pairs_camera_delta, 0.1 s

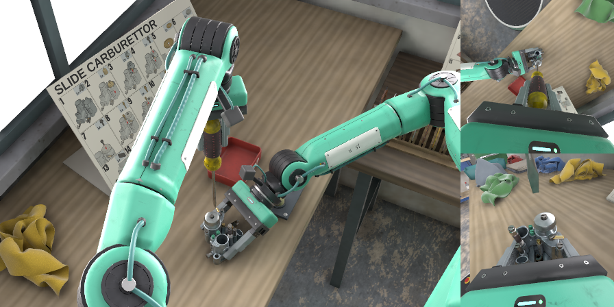R -25 179 1206, -72 69 3, -58 -62 54, 75. L -32 -23 996, 0 65 76, -98 17 -14, 31. Base. Camera 1053, -1 -65 -76

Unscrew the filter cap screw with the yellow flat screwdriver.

R: position x=+0 y=+1 z=+2 rotation rx=+0.3 ry=-0.1 rz=+0.1 grip=-10 | L: position x=-1 y=+10 z=+11 rotation rx=+0.1 ry=+0.0 rz=-0.1 grip=-31 | base forward=+0 left=+0 turn_left=+0.0
